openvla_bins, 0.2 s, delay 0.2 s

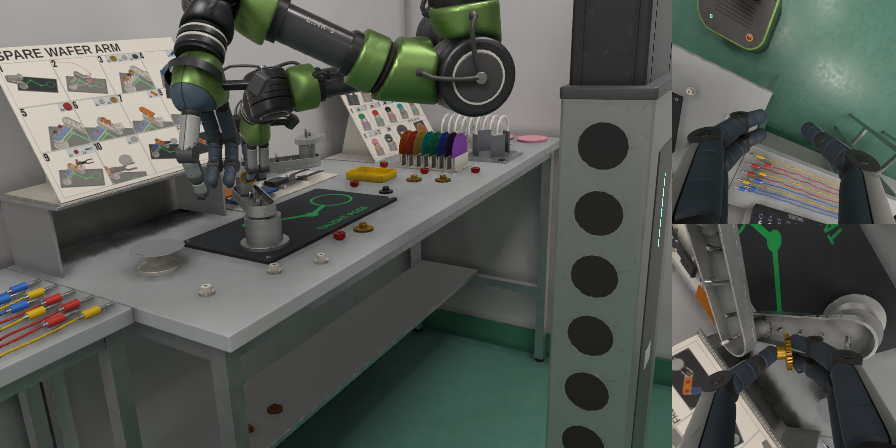R -168 -106 1243, -14 71 69, 36 69 -63, 10, tips 0 -14 145, 12 13 147, -12 12 147. L -155 -55 778, 6 95 30, -23 31 -92, 38, tips 0 28 146, 12 -27 147, -12 -27 147. Base. Camera 403, -6 -95 -30

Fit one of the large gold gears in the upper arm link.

149 123 132 130 133 131 0 128 128 128 128 128 128 128 128 128 128 128 128 128 128 128 77 128 128 128 128 128 128 128 128 128 128 128 128
